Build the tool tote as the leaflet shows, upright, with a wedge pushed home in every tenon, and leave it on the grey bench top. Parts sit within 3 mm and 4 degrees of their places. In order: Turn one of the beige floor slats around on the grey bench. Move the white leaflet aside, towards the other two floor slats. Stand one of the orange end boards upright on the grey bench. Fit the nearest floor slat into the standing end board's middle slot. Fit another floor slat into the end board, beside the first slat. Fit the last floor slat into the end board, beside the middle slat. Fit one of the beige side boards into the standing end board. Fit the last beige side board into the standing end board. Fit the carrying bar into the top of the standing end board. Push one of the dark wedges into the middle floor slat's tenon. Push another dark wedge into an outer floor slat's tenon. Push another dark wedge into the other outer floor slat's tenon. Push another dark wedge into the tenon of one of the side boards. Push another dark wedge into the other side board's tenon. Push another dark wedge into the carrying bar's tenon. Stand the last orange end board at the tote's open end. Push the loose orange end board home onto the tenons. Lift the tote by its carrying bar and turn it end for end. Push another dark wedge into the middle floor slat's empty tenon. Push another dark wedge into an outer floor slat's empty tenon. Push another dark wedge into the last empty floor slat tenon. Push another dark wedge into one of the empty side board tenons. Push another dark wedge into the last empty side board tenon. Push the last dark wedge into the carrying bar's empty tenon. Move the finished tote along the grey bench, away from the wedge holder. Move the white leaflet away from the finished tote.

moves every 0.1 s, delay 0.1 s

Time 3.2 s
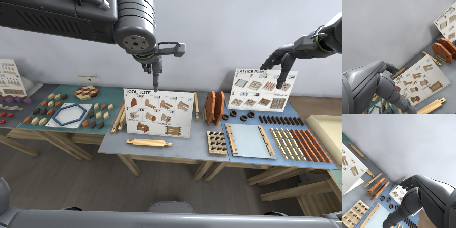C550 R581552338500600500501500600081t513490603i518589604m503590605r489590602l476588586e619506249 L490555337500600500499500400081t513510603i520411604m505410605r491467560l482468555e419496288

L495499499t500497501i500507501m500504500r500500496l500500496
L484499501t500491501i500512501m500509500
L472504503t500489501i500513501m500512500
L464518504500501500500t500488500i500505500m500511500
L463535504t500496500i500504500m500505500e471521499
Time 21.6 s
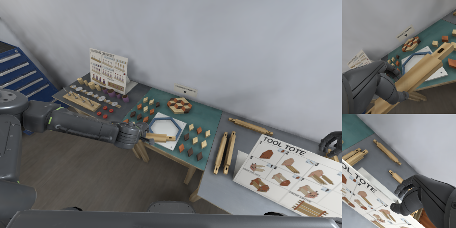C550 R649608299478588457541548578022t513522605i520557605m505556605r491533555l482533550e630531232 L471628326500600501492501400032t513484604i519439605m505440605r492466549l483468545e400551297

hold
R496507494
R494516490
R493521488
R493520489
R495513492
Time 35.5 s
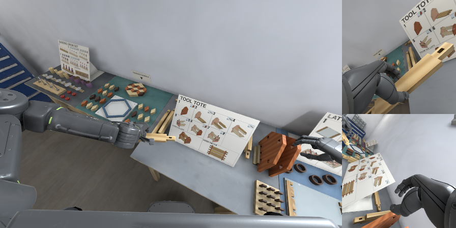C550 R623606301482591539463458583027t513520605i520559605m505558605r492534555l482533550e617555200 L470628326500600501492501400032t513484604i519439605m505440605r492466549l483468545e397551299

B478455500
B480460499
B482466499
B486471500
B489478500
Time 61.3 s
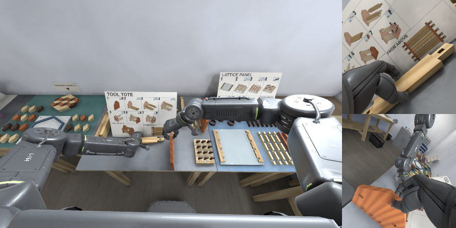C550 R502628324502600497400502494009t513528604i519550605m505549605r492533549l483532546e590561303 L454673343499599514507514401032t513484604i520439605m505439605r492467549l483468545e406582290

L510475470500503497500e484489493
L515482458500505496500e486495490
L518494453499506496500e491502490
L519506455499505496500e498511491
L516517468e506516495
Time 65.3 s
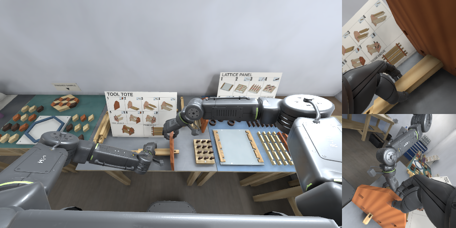C550 R502628324502600497400502494009t513528604i519550605m505549605r492533549l483532546e590561303 L477672324506599512500512401032t513484604i520439605m505439605r492467549l483468545e412588290

L501501499500500497500
L501501500
hold
hold
L501499499
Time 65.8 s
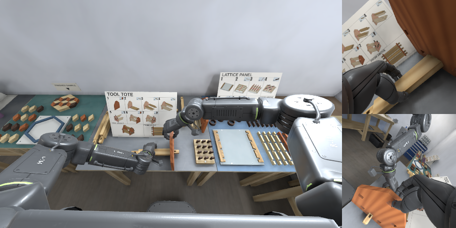C550 R502628324502600497400502494009t513528604i519550605m505549605r492533549l483532546e590561304 L478672324509599512501512401032t512484604i520439605m505439605r492467549l483468545e412588290

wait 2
R501501499t501511497i499495499m500494498 Lt501483496i499508498m500509497
Rt499500500i500499500m500499500 Lt499500500i500501500m500501500
Rt500499500i500501500m500501500 Lt500501500i500499500m500499500
Rt500499500i500502500m500502500 Lt500501500i500498500m500498500
Rt500499500i500503500m500503500 Lt500501500i500498500m500498500
Rt500498500i500503500m500503500 Lt501502500i500497500m500497500
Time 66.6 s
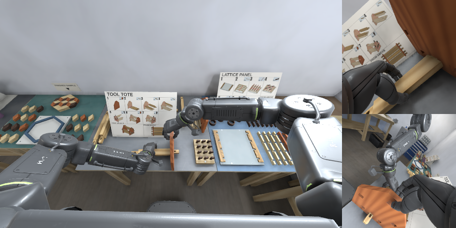C550 R502628324502600497400502494013t513526605i519552605m505551606r492533549l483532546e590561303 L478672324510599512501512401037t512487605i519437605m505437605r492467549l483468545e412588290

Rt500492499i500509500m500509499r500500502l500500501 Lt501508499i500492500m500492500r500500502l500500501
Ri501508500r500500503l500500503 Lt501507500i500493500m500494500r500500503l500500503
Rt500494500i501505501m500506500 Lt500504500i500496500l500500502
Ri501501500 Lm500499500
Rr500500502l500500501 Lt500499500r500500502l500500501
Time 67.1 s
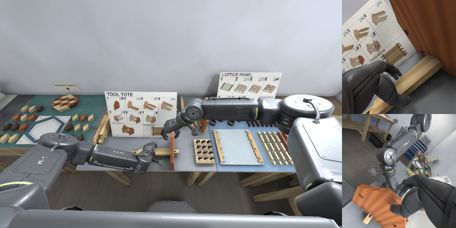C550 R502628324502600497400502494030t512518605i520560605m505560605r492533552l482532548e590561303 L478672324510599512501512401051t513493604i519430605m505430605r492467552l483468547e412588290

Rl500500501 Lm500499500
Ll500500501
Rr500500501 Lr500500502l500500501
Rr500500501l500501501
hold
R500498499r500501501 L500498499l500499501
R500489498 L500490499
R502480498 L499479499
R512475493 L493469500e485481503
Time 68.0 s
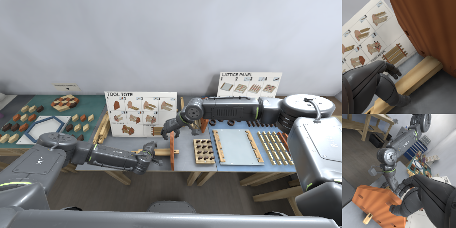C551 R502625324502600497400502494030t512518605i520560605m505560605r492534555l482533550e590559303 L477670324510599512501512401051t513493604i519430605m505429605r492467555l482467550e410587289

R524476488e525484488 L485463499e478475500
R539485481e536487479 L469462500e467468493
R550494476e544491470 L456463501e458464483
R558501473 L445466501e453462474
R563504471 L440468502e453461467
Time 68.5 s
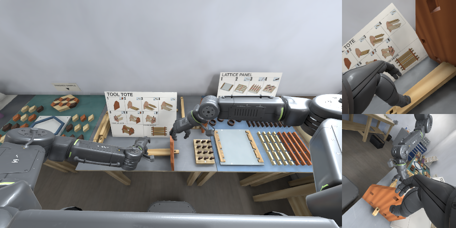C551 R517620317502600497400502495030t512518605i520560605m505560605r492534555l482533550e605555294 L465655324510599512501512401051t513493604i519430605m505429605r492467555l482467550e397575285

R565506469 L438470501e455461461
R566507469 L438470502
R566508469 L438471502
R566508469 L438471502
R566508468 L438471502
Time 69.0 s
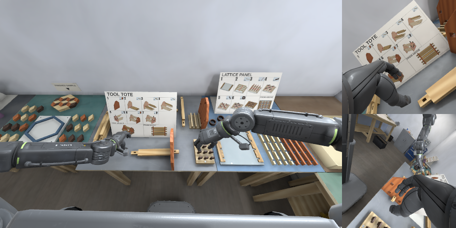C550 R541622307502600498400501495030t512518605i520560605m505560605r492534555l482533550e620554276 L442644325510599512501512401051t513493604i519430605m505429605r492467555l482467550e383562272

R567508468 L438470502
R567507469 L438470501
R567507469 L440471502
R567507469 L448475502
R566508469 L459479502
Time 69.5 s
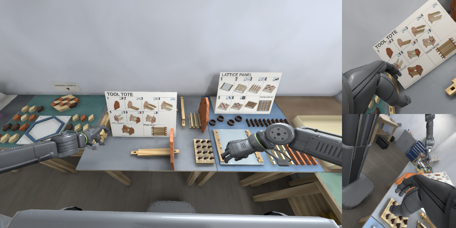C550 R567625296502600497400501494030t512518605i520560605m505560605r492534555l482533550e631552250 L417633327510599512500512401051t513493604i519430605m505429605r492467555l482467550e374552250

R566508470 L474487501
R564507470e499491456 L487493500
R557506474e498494463 Le500500496
R546505478
R530503486
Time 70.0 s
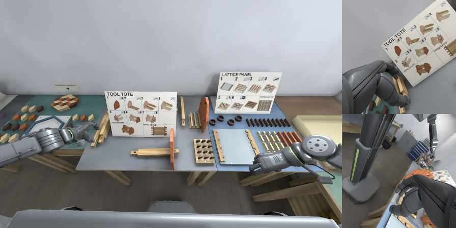C550 R594628284502600497400501494030t512518605i520560605m505560605r492534555l482533550e631547228 L408628327510599512501512401051t513493604i519430605m505429605r492467555l482467550e373550242

hold
hold
hold
hold
R500500498
B502502500
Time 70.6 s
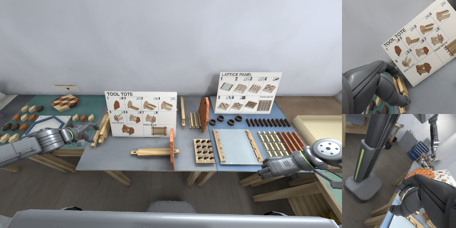C550 R598628282502600497400502494030t512518605i520560605m505560605r492534555l482533550e631546226 L408628327510599512501512401051t513493604i519430605m505429605r492467555l482467550e373550242

B508507500
B516514500
B525521500
L495503504 B533527501
B540533501
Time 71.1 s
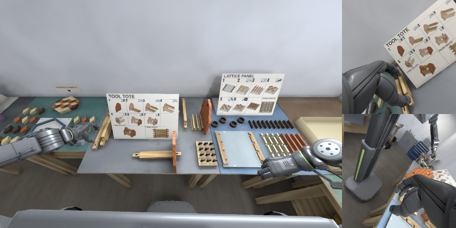C550 R597628283502600497400502494030t512518605i520560605m505560605r492534555l482533550e628547230 L408628328509599513501513401051t513493604i519430605m505429605r492467555l482467550e370550246

B544538500
B548541500
B550542501
B550542501
B549541500
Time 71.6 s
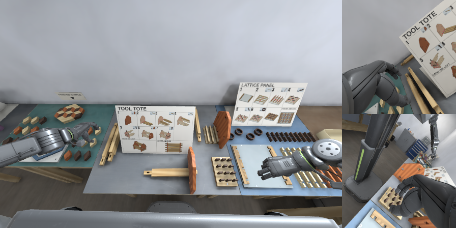C550 R598628282502600497400502494030t512518605i520560605m505560605r492534555l482533550e629546229 L408628327510599512501512401051t513493604i519430605m505429605r492467555l482467550e371550245

B546539500
B542535501
B536530501
B529525500
B521518500
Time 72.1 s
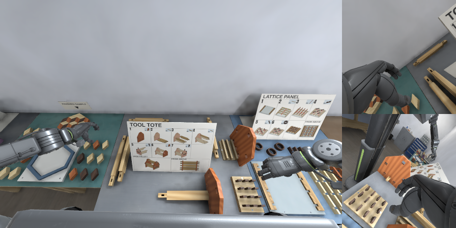C551 R598628281502600497400502494030t512518605i520560605m505560605r492534555l482533550e632546224 L409629327510599512501512401051t513493604i519430605m505429605r492467555l482467550e374550240

B513511500
hold
hold
hold
hold
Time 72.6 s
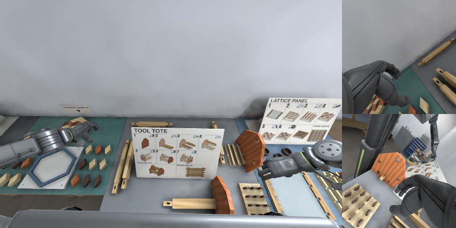C550 R598628282502600497400502494030t512518605i520560605m505560605r492534555l482533550e631546225 L408628327510599512501512401051t513493604i519430605m505429605r492467555l482467550e373550241

hold
hold
hold
hold
hold
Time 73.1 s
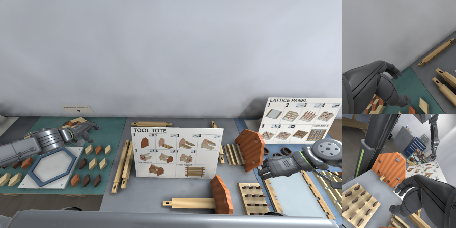C550 R598628282502600497400502494030t512518605i520560605m505560605r492534555l482533550e631546225 L408628327510599512501512401051t513493604i519430605m505429605r492467555l482467550e373550242

L508499506500500499500t500503500i500496500m500497500
L516500515499500497500
L527500528498501495500m500497500
L536500536498501493500
L542499542498501493500
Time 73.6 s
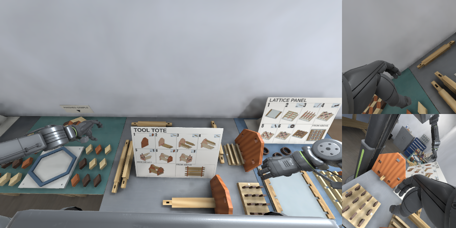C550 R598628282502600497400502494030t512518605i520560605m505560605r492534555l482533550e631546226 L412628332512599511501511401056t513495604i519426605m505426605r492467555l482467550e373551248

L545500544498500492500
L546505544498500492500
L545513543498501492500
L543522541498501491500e529514555
L540530539498501491500e533518552
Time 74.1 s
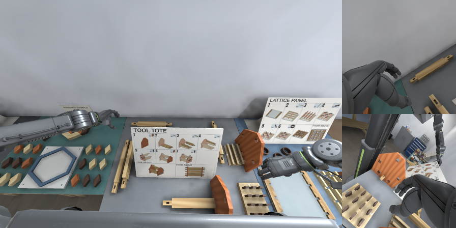C550 R598628282502600497400502494030t512518605i520560605m505560605r492534555l482533550e631546225 L430630349523597507501507400057t513495604i519426605m505426605r492467555l482467550e380555269

L538536537498501492500
L536540536498500492500
L535543534498500492500
L534545533498500492500
L533546532498501492500
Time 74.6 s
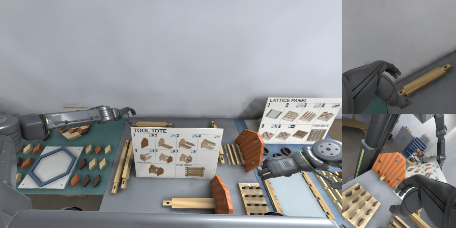C550 R598628282502600497400502494030t512518605i520560605m505560605r492534555l482533550e631546225 L447646366536593503500503400057t513495604i519426605m505426605r492467555l482467550e398566292

L530545530498500493500
L522540523499500495500
L513533516
L505521508501500499500
hold
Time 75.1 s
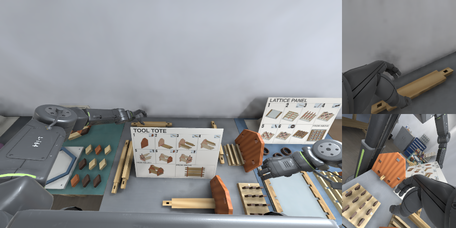C550 R598629282502600497400502494030t512518605i520560605m505560605r492534555l482533550e631546225 L457662375543590499499499400057t513495604i519426605m505426605r492467555l482467550e417571303

hold
hold
hold
hold
hold
hold
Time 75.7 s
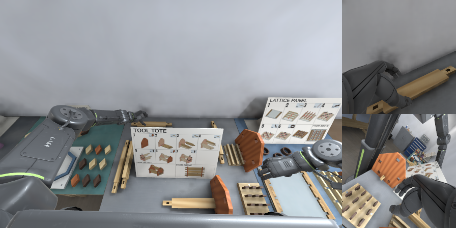C550 R598629282502600497400502494030t512518605i520560605m505560605r492534555l482533550e631546225 L458665376543590500499500400057t513495604i519426605m505426605r492467555l482467550e421573304

hold
L498499498
hold
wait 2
L499507498
L499515498
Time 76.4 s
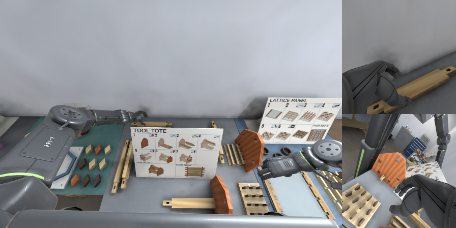C550 R598629282502600497400502494030t512518605i520560605m505560605r492534555l482533550e631546225 L457665376543590500499500400057t513495604i519426605m505426605r492467555l482467550e421574304

L499521497
L499522498
L499521498
L500518498
L500511499
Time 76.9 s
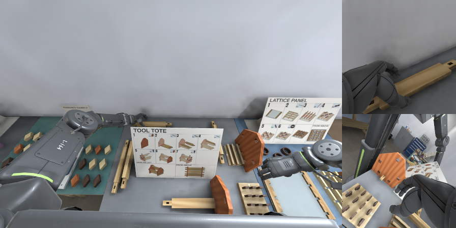C550 R598629282502600497400502494030t512518605i520560605m505560605r492534555l482533550e631546225 L457673376544590500499500400057t513495604i519426605m505426605r492467555l482467550e427579304

Le504510496
hold
hold
hold
hold
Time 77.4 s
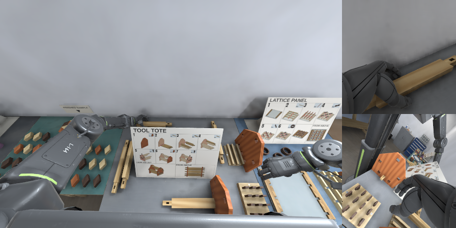C550 R598628282502600497400502494030t512518605i520560605m505560605r492534555l482533550e631546225 L457676376543590500499500400057t513495604i519426605m505426605r492467555l482467550e429583303

hold
Lt500494500i500506500m500505500
hold
Li500506500m500505500
Lt500495500i500505500m500505500
Lt500496500i500505500m500505500
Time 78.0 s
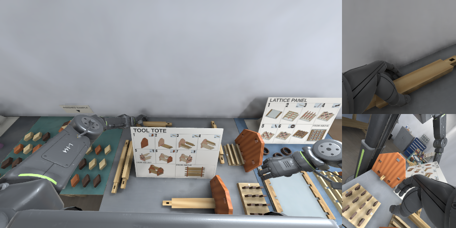C550 R598628282502600497400502494030t512518605i520560605m505560605r492534555l482533550e631546225 L457676376543590500499500400047t513490604i519431605m505430605r492467555l482467550e429583303

Lt500496500i500505500m500505500
Lt500496500i500505500m500505500
Lt500496500i500504500m500505500
Lt500501500i500499500m500505500
Lt500495499i500502499m500502499
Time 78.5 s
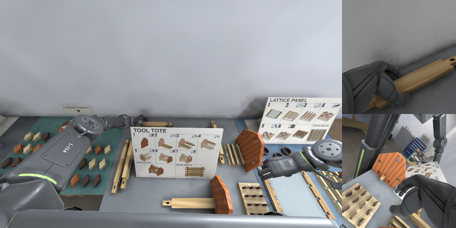C550 R598628282502600497400502494030t512518605i520560605m505560605r492534555l482533550e631546225 L457675376543590500499500400036t513487605i520437605m505438606r492467555l482467550e429583303

Lt501482496i500508498m500507497r500499498l500500498
Lt503469491i499514497m500512495r500500497
Lt503468490i499515497m500515495l501500498
Lt503468489i498516496m499516495r500500498l501499498
Li498517496r500500498
Lr500500498l500500498
Lm500516494r499500498l500500498
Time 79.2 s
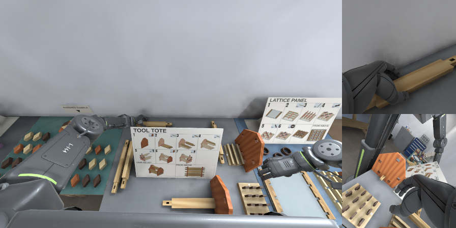C550 R598628282502600497400502494030t512518605i520560605m505560605r492534555l482533550e631546225 L457675376543590500499500400032t513483604i520439605m505439605r492467551l482467546e429583303

hold
Lr500500498l501501500
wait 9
L499491498
L498482497
L496469493
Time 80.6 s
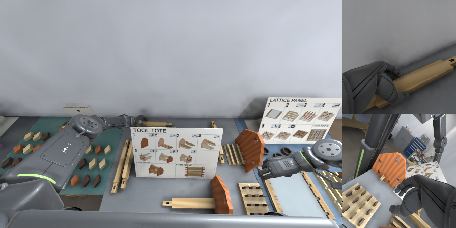C550 R598628282502600497400502494030t512518605i520560605m505560605r492534555l482533550e631546225 L457674376543590500500500400032t513483604i520439605m505439605r492467549l483468545e429582303

L494458487
L492448479
L491441472
L489439466
L488438464
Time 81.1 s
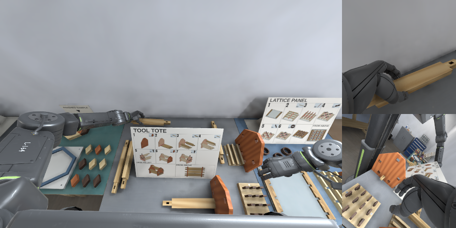C550 R598628282502600497400502494030t512518605i520560605m505560605r492534555l482533550e631546225 L454654368543590500500500400032t513483604i520439605m505439605r492467549l483468545e403570295

L488439463
L488441463
L488442463
L488443463
L487442463
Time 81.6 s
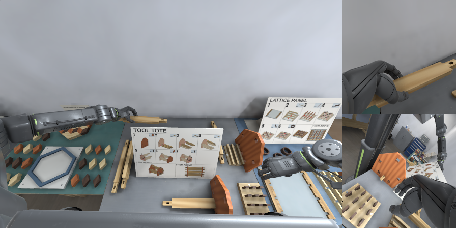C550 R598628282502600497400502494030t512518605i520560605m505560605r492534555l482533550e631546225 L449633356543590501500501400032t513483604i520439605m505439605r492467549l483468545e389559283

L487442462
L487443462
L488443463
L488443463
L488443463
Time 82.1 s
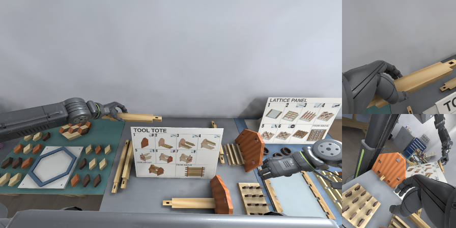C550 R598628282502600497400502494030t512518605i520560605m505560605r492534555l482533550e631546225 L444609342543590501500501400032t513483604i520439605m505439605r492467549l483468545e378549266

L488443463
L488445465
L489452469
L491461475
L495475484
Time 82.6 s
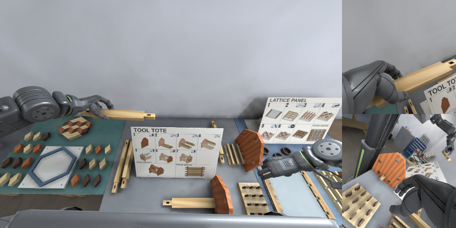C550 R598628282502600497400502494030t512518605i520560605m505560605r492534555l482533550e631546226 L440588329543590501500501400032t513483604i520439605m505439605r492467549l483468545e373547247

hold
hold
hold
L499499499
hold
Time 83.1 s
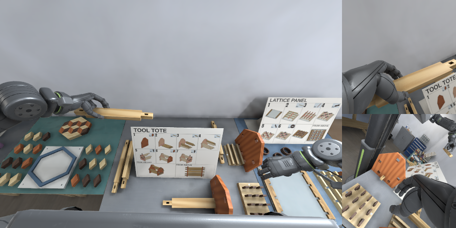C550 R598628282502600497400502494030t512518605i520560605m505560605r492534555l482533550e631546226 L439584326543590500499500400032t513483604i520439605m505439605r492467549l483468545e373547243

B496500500
B484501500
B469503500
B456504501
B451504501
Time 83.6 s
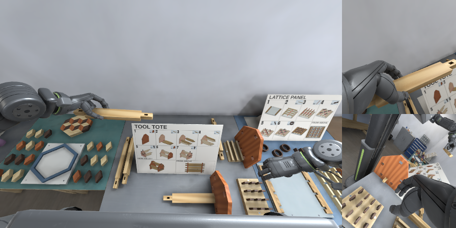C551 R598629280502600496400502494030t512518605i520560605m505560605r492534555l482533550e631546224 L438584324543590499499499400032t513483604i520439605m505439605r492467549l483468545e373547241

B453503501
B463503501
B478502500
hold
hold
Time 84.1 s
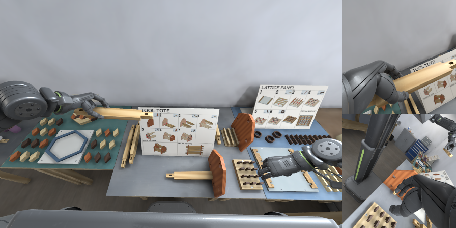C550 R598628284502600498400502494030t512518605i520560605m505560605r492534555l482533550e631547230 L439583327543590501499501400032t513483604i520439605m505439605r492467549l483468545e373547247

hold
hold
hold
hold
hold
